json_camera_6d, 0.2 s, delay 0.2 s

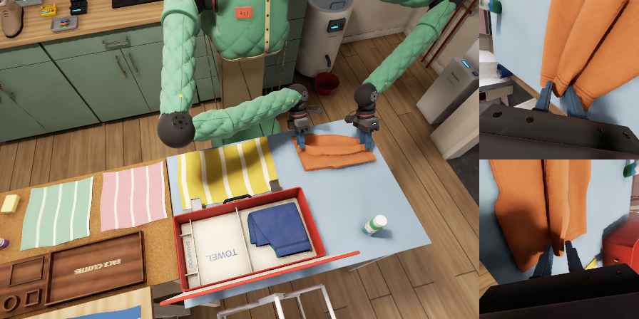R 257 -63 1150, 16 90 39, 16 37 -91, 24. L 523 -62 1141, 16 90 39, -16 -37 92, 26. Base. Camera 1836, -3 -49 -87
{"right": {"position": [0.257, -0.063, 1.150], "rotation": [0.973, -0.214, 0.087, 0.163, 0.369, -0.915], "gripper": 0.024}, "left": {"position": [0.523, -0.062, 1.141], "rotation": [-0.974, 0.212, -0.085, -0.160, -0.369, 0.915], "gripper": 0.026}, "base": [0.000, 0.000, 0.000]}

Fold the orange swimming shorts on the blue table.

{"right": {"position": [0.253, -0.080, 1.158], "rotation": [0.973, -0.214, 0.087, 0.163, 0.369, -0.915], "gripper": 0.027}, "left": {"position": [0.520, -0.078, 1.147], "rotation": [-0.974, 0.211, -0.085, -0.160, -0.369, 0.915], "gripper": 0.029}, "base": [0.000, 0.000, 0.000]}
